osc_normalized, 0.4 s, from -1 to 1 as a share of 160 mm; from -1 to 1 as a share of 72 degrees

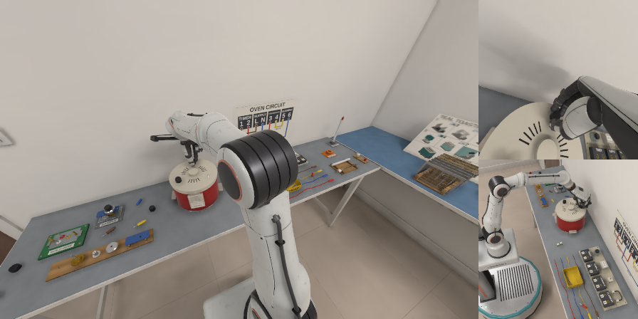R 710 97 175, -2 -1 -100, 96 -27 -1, 16, tips 22 48 177, 35 86 178, 8 85 177, -14 61 79, -31 59 72. Camera 22 124 682, 73 -30 -61, -38 -92 0

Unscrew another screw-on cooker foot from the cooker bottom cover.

[0.002, 0.000, -0.001, 0.000, -0.002, 0.310, 0.98, -0.001, -0.022, 0.009, 0.001, 0.009, 0.003, -0.001, 0.010, 0.003, 0.000, 0.000, 0.000, -0.004, 0.007, 0.000]
